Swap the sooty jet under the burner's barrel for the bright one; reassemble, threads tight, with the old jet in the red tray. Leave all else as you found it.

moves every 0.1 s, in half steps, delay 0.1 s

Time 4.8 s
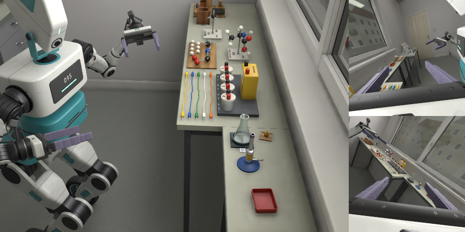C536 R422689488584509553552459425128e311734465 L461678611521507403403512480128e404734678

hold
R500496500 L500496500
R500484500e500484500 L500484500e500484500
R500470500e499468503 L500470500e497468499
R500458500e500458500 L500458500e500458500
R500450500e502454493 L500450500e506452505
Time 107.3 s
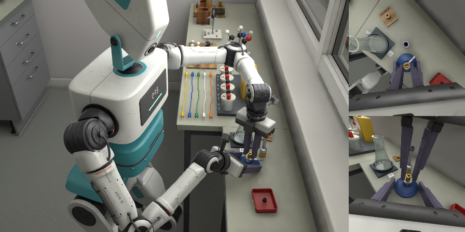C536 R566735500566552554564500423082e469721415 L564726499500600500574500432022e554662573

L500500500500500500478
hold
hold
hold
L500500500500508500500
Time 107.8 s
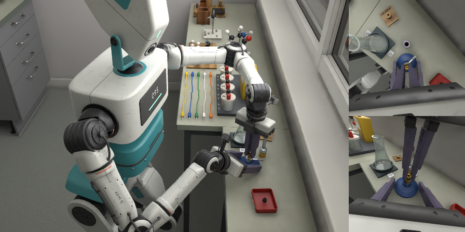C536 R566735500566552554564500423082e469721415 L564726499500600500574500433011e554662573

L500500500500546500500
L500500500500584500500
L500500500500600500500
L500500500500604500500e501490502
L500500500500604500500
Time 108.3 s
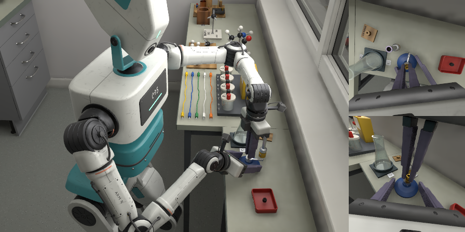C536 R566735500566552554564500423082e469721415 L564726499500600500509500400011e554661573

L500500500500604500500
L500500500500606500500
L500500500500606500500
L499500498500604500500
L499500498500604500500
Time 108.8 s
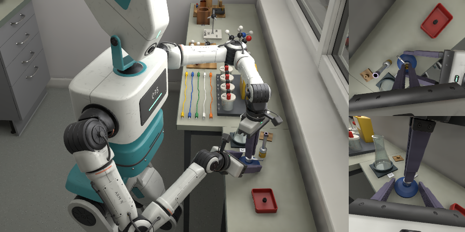C536 R566735500566552554564500423082e469721415 L564726499500600500427500431011e554660573

L499500498501604502500
L499500498501604502500
L499500498500606500500e501490502
L499500498498606501500
L499500498500604500500
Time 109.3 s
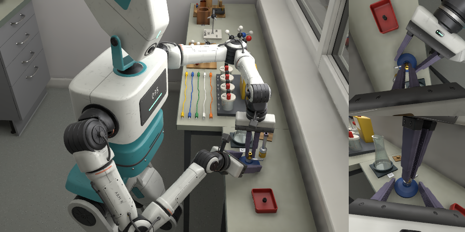C536 R566735500566552554564500423082e469722415 L564726499500600500406500534011e554659573

L499500498500604500500
L499500498501604502500
L499500498501604502500
L499500498500606500500
L499500498498606501500
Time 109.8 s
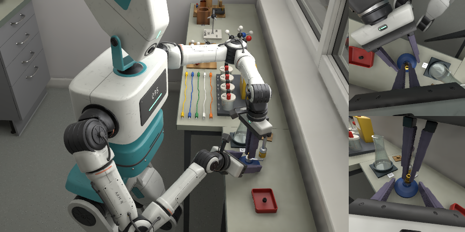C536 R566735500566552554564500423082e469722415 L564726499500600500478500598011e554659573

L500500500500604500500
L500500500500604500500e500494500
L500500500500604500500
L500500500500604500500
L500500500500604500500
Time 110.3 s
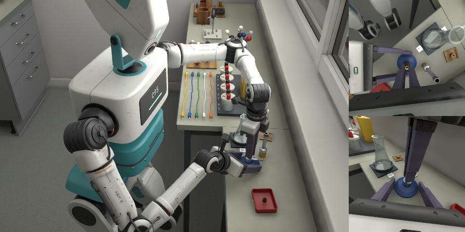C536 R566735500566552554564500423082e468721415 L564726499500600500570500571011e554658573

L500500500500598500511
L500500500500562500500
L500500500500524500500
hold
hold
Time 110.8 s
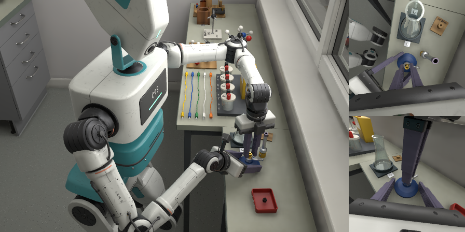C536 R566735500566552554564500423082e468721415 L564726499500600500596500529022e554658573

L500500500500500500500
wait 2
L500500500500456500500
L500500500500410500500e501494497
L500500500500396500500
L500500500500396500500
L500500500500394500500
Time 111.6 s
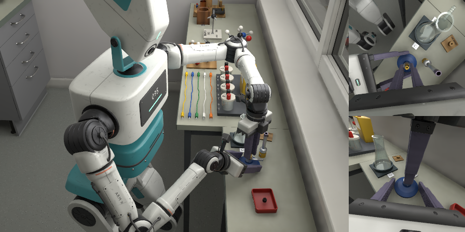C536 R566735500566552554564500423082e469722415 L564726499500600500559500580022e554658573

L500500500500394500500
L500500500500396500500
L500500500500396500500
L500500500500396500500
L500500500500396500500
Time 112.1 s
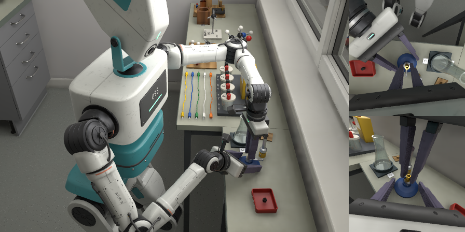C536 R566735500566552554564500423082e469722415 L564726499500600500464500593022e554659573

L500500500500394500500
L500500500500394500500e500498500
L500500500500396500500
L500500500500396500500
L500502500500396500500
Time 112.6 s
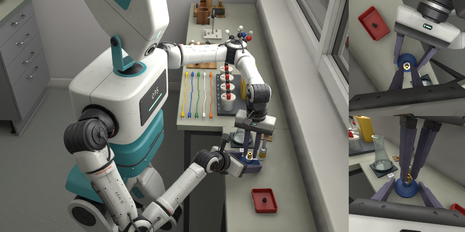C536 R566735500566552554564500423082e469722415 L564726499500600501402500519022e554659573

L500500500499394498500
L500500500499394498500
L500500500500396500500
L500500500500396500500e500498500
L500500500500396500500
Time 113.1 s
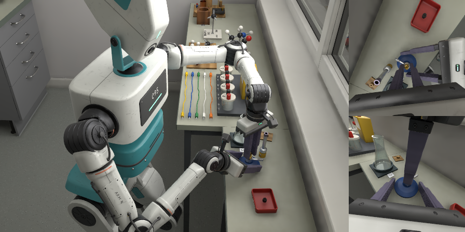C536 R566735500566552554564500423082e469722415 L564726499500600500424500434022e554661573

L500500500500396500500
L501500502500394500500
L500500500500394500500
L500500500500396500500
L500500500500396500500e501500496
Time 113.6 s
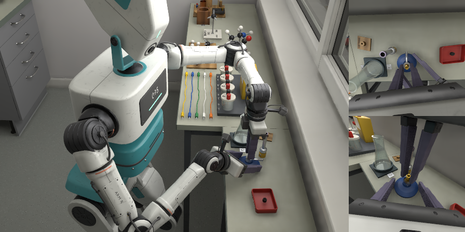C536 R566735500566552554564500423082e469721415 L564726499500600500525500403022e553662573

L500500500500402500500
L500500500500440500500
L500500500500480500500
hold
L500500500500500500478
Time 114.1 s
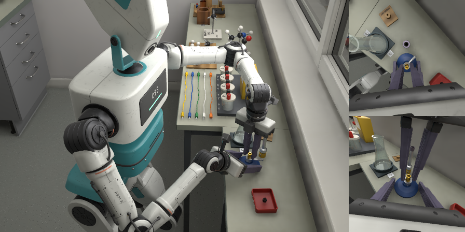C536 R566735500566552554564500423082e469721415 L564726499500600500574500432022e553662573

hold
hold
hold
hold
hold
L500500500500508500500
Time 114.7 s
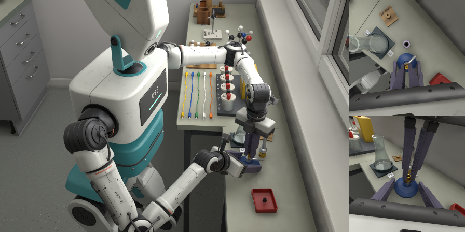C536 R566735500566552554564500423082e469721415 L564726499500600500573500432011e553662573

L500500500500544500500
L500500500500584500500
L500500500500602500500
L500500500500604500500
L500500500500604500500
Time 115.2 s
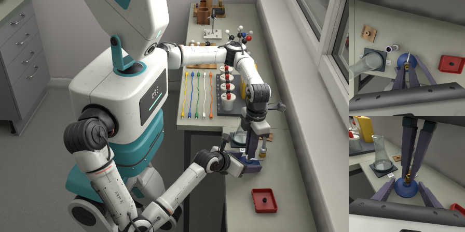C536 R566735500566552554564500423082e469721415 L564726499500600500509500400011e554662573

L500500500500604500500e501492497
L500500500500604500500
L499500498500604500500
L499500498500604500500
L499500498500606500500
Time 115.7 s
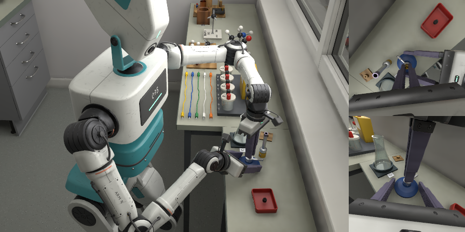C536 R566735500566552554564500423082e469721415 L564726499500600500421500439011e554660573

L499500498500606500500
L499500498500604500500
L499500498498604501500e500492500
L499500498498604501500
L499500498500604500500
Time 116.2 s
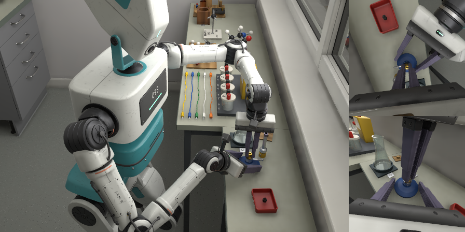C536 R566735500566552554564500423082e468721415 L564726499500600500406500534011e554659573

L499500498500604500500
L499500498500604500500
L499500498500606500500
L499500498501606502500
L499500498501604502500
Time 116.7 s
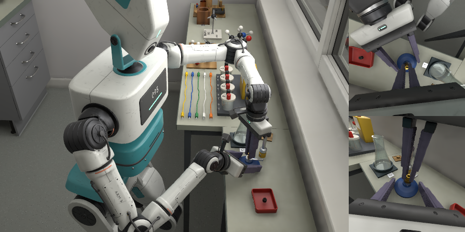C536 R566735500566552554564500423082e468721415 L565726499500600500468500595011e554659573

L499500498500604500500
L499500498498604501500
L499500498501604502500
L500500500500604500500e501490497
L500500500500604500500
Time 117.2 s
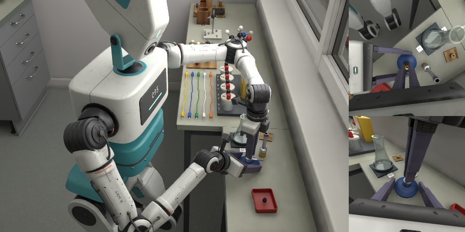C536 R566735500566552554564500423082e468721415 L564726499500600500570500571011e554658573

L500500500500598500511
L500500500500562500500
L500500500500524500500
hold
hold
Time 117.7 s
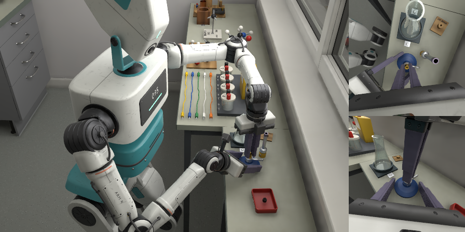C536 R566735500566552554564500423082e469721415 L564726499500600500595500530022e554657573

L500500500
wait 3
L500500500500456500500
L500500500500412500500
L500500500500396500500
L500500500500394500500
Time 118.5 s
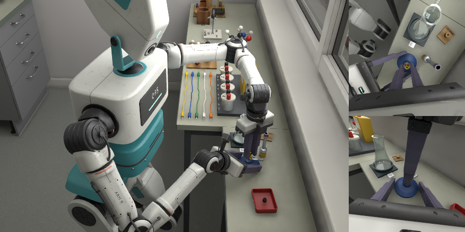C536 R566735500566552554564500423082e469721415 L564726499500600500574500567022e554658573

L500500500500396500500
L500500500500396500500e499496504
L500500500500394500500
L500500500500394500500
L500502500500396500500
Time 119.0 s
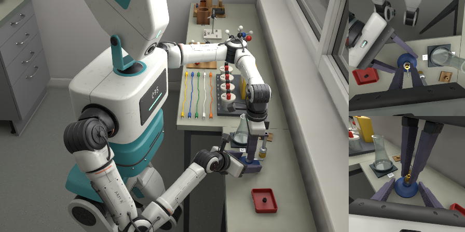C536 R566735500566552554564500423082e468721415 L564726498500600500482500598022e554658573

L500500500500396500500
L500500500500396500500
L500500500500396500500
L500500500500394500500
L500500500499394498500e500498500
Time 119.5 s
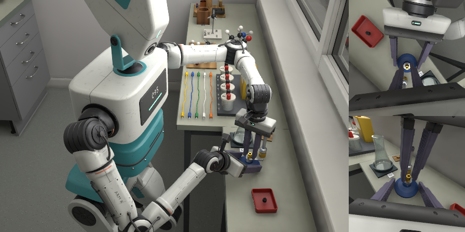C536 R566735500566552554564500423082e468721415 L564726498499600500407499538022e554660573

L500500500499396498500
L501500502500396500500
L501500502500396500500
L500500500500396500500
L500500500500394500500
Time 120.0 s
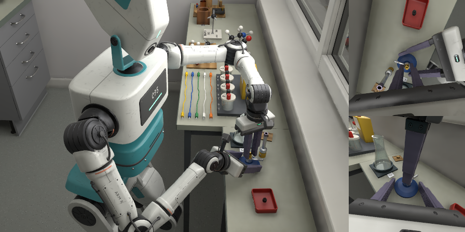C536 R566735500566552554564500423082e468721415 L564726499500600500418500442022e554661573

L500500500500394500500e500500500
L500500500500396500500
L500500500500396500500
L500502500500396500500
L500500500500396500500
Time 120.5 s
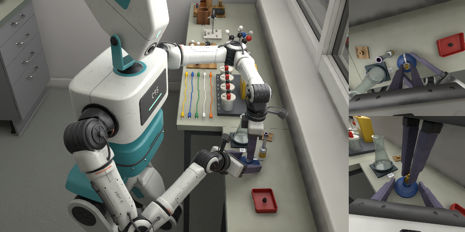C536 R566735500566552554564500423082e468721415 L565726499500600500495500400022e554661573

L500500500500394500500e501496497
L500500500500402500500
L500498500500440500500
hold
hold
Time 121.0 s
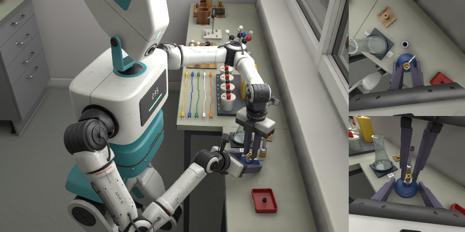C536 R566735500566552554564500423082e469722415 L565726499500600500574500432022e554661573

L500502500500500500478
hold
hold
hold
hold
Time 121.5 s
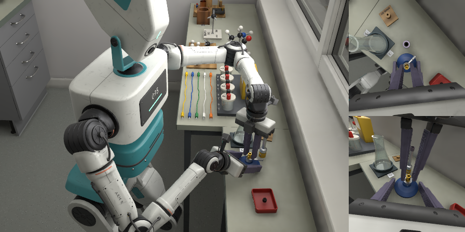C536 R566735500566552554564500423082e469722415 L565726499500600500574500432021e554662573

hold
L500500500500506500500
L500500500500542500500
L500500500500582500500
L499500498500598500500
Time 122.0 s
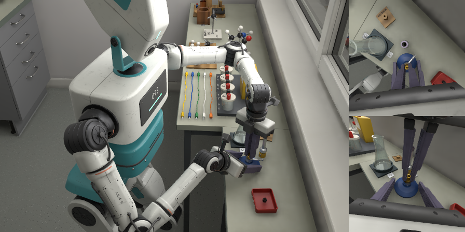C536 R566735500566552554564500423082e469722415 L564726499500600500556500417011e554661573

L499500498500600500500
L499500498500600500500
L500500500500600500500
L500500500500600500500
L500500500500600500500
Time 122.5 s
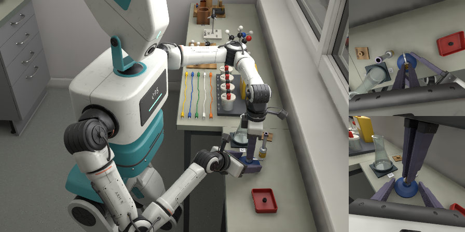C536 R566735500566552554564500423082e469722415 L564726499500600500465500406011e554661573

L499500498500600500500e501488502
L499500498500600500500
L499500498500600500500
L499500498500600500500
L499500498500600500500
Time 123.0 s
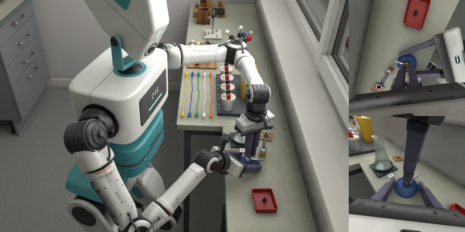C536 R566735500566552554564500423082e469722415 L564726499500600500403500475011e554659573

L499500498500600500500
L499500498498600501500
L499500498498600501500
L499500498500600500500
L499500498500600500500
